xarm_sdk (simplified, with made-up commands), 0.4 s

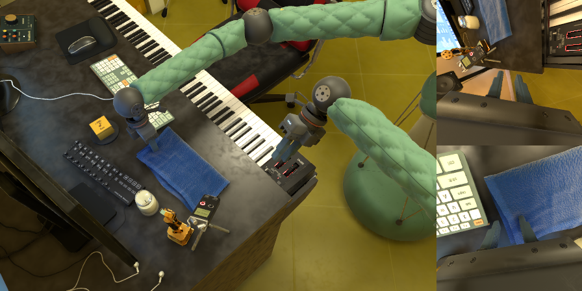R 926 -637 16, 0 12 -99, 0 99 12, 40. L 709 -261 179, 64 -6 -77, -69 40 -61, 26. Camera 1074 -8 993, -28 -42 -87, -76 64 -7
right.set_servo_cartesian([925.8, -637.1, 15.7, 172.9, 0.1, -180.0])
right.set_gripper_position(307)
left.set_servo_cartesian([709.3, -261.0, 178.5, -141.6, 12.2, -110.6])
left.set_gripper_position(199)

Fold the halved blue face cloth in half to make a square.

right.set_servo_cartesian([925.6, -620.8, 12.1, 173.0, -0.1, -180.0])
right.set_gripper_position(0)
left.set_servo_cartesian([709.2, -261.0, 178.7, -141.6, 12.2, -110.6])
